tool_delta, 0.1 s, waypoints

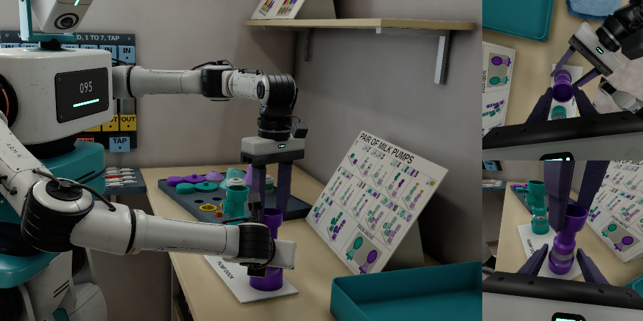R 70 466 992, 17 50 85, 98 0 -19, 73. L 72 369 996, 0 100 -1, -80 -1 -60, 50. Base. Camera 529, 1 25 97, 100 -3 0

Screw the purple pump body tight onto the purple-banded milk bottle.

R500500500501500500500 L500501500499500425490 B501500500
